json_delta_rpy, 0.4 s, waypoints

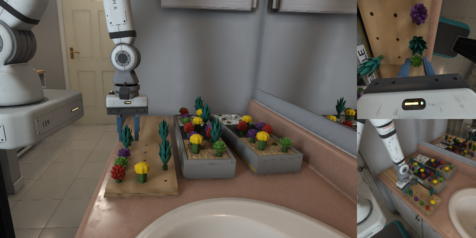R 374 27 47, 0 0 -100, -95 -31 0, 33. Base. Camera 577 -630 302, -8 96 -28, 100 9 2

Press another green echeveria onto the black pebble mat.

{"arm": {"position": {"x": 0.2, "y": 0.0, "z": 21.7}, "grip": 0.00}, "base": {"forward": 0.1, "left": 0.0, "turn_left": 0.0}}
